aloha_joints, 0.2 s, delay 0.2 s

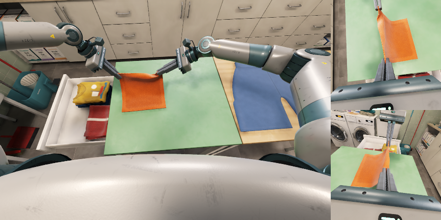R joints 72 34 -91 92 -57 39 118, 608 31 945, -6 84 -55, 100 7 0, 3. L joints 96 54 -116 103 -73 51 -47, 592 252 932, 4 -40 -91, -100 -7 -1, 3. Torso joints 762. Base. Head 0 63. Camera 119 1 1466, 45 0 -89, 0 -100 0
[1.677, 0.943, -2.017, 1.799, -1.277, 0.886, -0.817, 0.02, 1.249, 0.597, -1.584, 1.607, -0.995, 0.677, 2.055, 0.02, 0.762, 0.000, 0.000, 0.000, -0.001, 1.101]

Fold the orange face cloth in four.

[1.701, 0.971, -2.063, 1.884, -1.383, 0.811, -0.745, 0.03, 1.233, 0.608, -1.574, 1.634, -1.030, 0.682, 1.956, 0.03, 0.762, 0.000, 0.000, 0.000, -0.001, 1.101]
